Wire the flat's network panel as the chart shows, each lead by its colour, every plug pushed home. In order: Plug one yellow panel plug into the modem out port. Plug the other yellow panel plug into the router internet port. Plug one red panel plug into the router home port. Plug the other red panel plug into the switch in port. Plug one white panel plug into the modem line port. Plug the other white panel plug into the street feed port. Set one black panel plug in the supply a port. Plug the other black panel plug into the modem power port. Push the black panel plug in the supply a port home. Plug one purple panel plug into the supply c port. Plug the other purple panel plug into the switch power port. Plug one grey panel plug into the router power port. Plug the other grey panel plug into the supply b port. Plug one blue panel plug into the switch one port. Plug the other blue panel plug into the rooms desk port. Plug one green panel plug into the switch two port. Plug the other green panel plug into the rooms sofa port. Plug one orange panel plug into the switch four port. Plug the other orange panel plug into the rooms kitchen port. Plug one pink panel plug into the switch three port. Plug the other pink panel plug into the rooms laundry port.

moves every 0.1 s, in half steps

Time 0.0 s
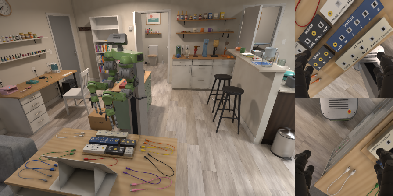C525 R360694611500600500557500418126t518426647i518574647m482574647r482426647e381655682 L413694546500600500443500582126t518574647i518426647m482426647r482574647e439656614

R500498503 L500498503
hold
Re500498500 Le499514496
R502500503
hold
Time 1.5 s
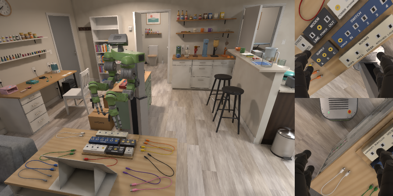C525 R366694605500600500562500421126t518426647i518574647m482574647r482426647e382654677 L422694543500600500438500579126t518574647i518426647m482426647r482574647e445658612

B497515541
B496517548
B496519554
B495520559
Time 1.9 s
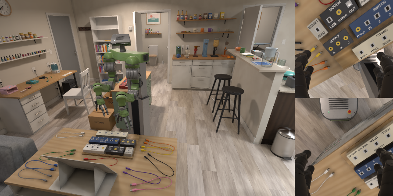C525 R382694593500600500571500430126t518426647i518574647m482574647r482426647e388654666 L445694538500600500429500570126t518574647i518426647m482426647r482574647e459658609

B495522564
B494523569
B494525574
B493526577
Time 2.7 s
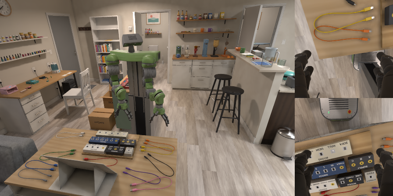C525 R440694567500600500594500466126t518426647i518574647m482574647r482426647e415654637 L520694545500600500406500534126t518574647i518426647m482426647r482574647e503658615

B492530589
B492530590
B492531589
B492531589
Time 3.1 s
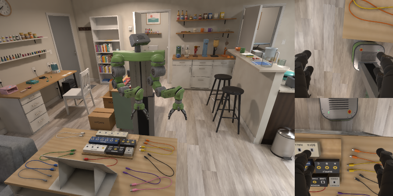C525 R478694565500600500600500491126t518426647i518574647m482574647r482426647e436654626 L561694564500600500400500509126t518574647i518426647m482426647r482574647e526658627

B492531589
B492529587
B492529585
B492528582
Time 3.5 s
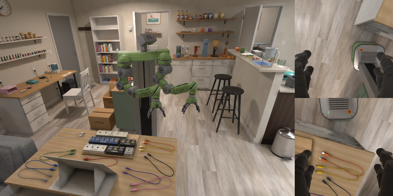C525 R514694572499600500599500516126t518426647i518574647m482574647r482426647e459654621 L596694591500600500401500484126t518574647i518426647m482426647r482574647e546658644

B493527580
B494526576
B494525571
B494523566
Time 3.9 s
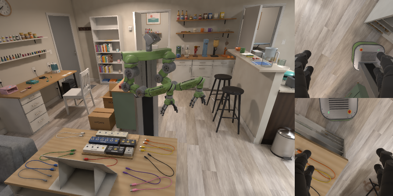C525 R544694586500600500593500537126t518426647i518574647m482574647r482426647e479654621 L619694622500600500407500462126t518574647i518426647m482426647r482574647e559658663

B495521562
B496519557
B496518551
B496516545
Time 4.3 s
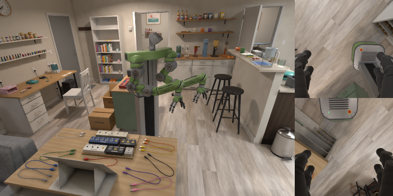C525 R564694600500600500585500552126t518426647i518574647m482574647r482426647e494654624 L632694648500600500415500448126t518574647i518426647m482426647r482574647e566658678

B497513539
B498511532
B498509525
B499506518
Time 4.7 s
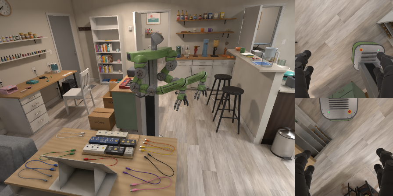C525 R574694610500600500580500560126t518426647i518574647m482574647r482426647e503654627 L637694665500600500420500440126t518574647i518426647m482426647r482574647e569658688

B499503511
hold
hold
hold
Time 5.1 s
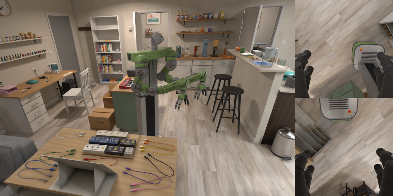C525 R576694612500600500579500562126t518426647i518574647m482574647r482426647e504654627 L638694668500600500421500438126t518574647i518426647m482426647r482574647e569658690

hold
hold
R498498477490494500500
R497496448480488500500e504506495
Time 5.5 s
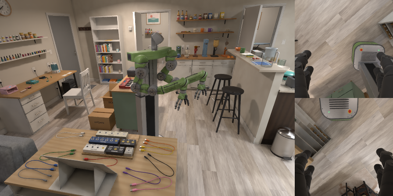C525 R576694610500600498578502563126t518426647i518574647m482574647r482426647e504654627 L638694668500600500421500438126t518574647i518426647m482426647r482574647e569658690

R495492415471482501500e507512493 Le500498500
R492488390461476504500
R489476361449468507500
R485464341439462514500
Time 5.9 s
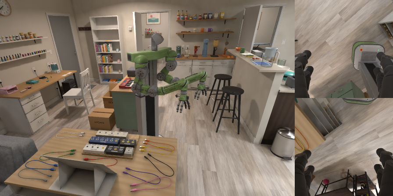C525 R575691588500596472566521572126t518426647i518574647m482574647r482426647e505656625 L638694668500600500421500438126t518574647i518426647m482426647r482574647e569658690

R477446334435460522500
R472432338433460531500
R468418346434462538500
R468408356434464545500
